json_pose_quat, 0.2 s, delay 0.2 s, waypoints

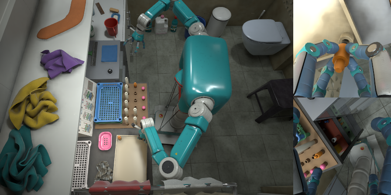R 456 -268 228, 32 21 -92, -90 -22 -37, 126, tips 0 -75 122, 58 0 123, 0 77 121, -58 0 123. L 322 355 65, 7 15 -99, 38 -92 -11, 17, tips 0 16 123, 15 0 122, 0 -15 122, -15 0 122. Base. Camera 297 636 1316, 3 -42 -91, -100 -9 1
{"right": {"position": [0.456, -0.268, 0.228], "rotation": [0.186, -0.778, 0.597, -0.064], "gripper": 0.126, "thumb": [0.000, -0.075, 0.122], "index": [0.058, 0.000, 0.123], "middle": [0.000, 0.077, 0.121], "ring": [-0.058, 0.000, 0.123]}, "left": {"position": [0.322, 0.355, 0.065], "rotation": [0.065, -0.978, -0.191, -0.049], "gripper": 0.017, "thumb": [0.000, 0.016, 0.123], "index": [0.015, 0.000, 0.122], "middle": [0.000, -0.015, 0.122], "ring": [-0.015, 0.000, 0.122]}, "base": [0.000, 0.000, 0.000]}

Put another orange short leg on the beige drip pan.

{"right": {"position": [0.455, -0.268, 0.228], "rotation": [0.182, -0.779, 0.597, -0.062], "index": [0.057, 0.000, 0.123], "ring": [-0.056, 0.000, 0.124]}, "left": {"position": [0.322, 0.354, 0.043], "rotation": [0.069, -0.978, -0.189, -0.048], "gripper": 0.002, "thumb": [0.000, 0.008, 0.119], "index": [0.006, 0.002, 0.117], "middle": [0.001, -0.007, 0.118], "ring": [-0.006, 0.002, 0.118]}, "base": [0.000, 0.000, -0.001]}
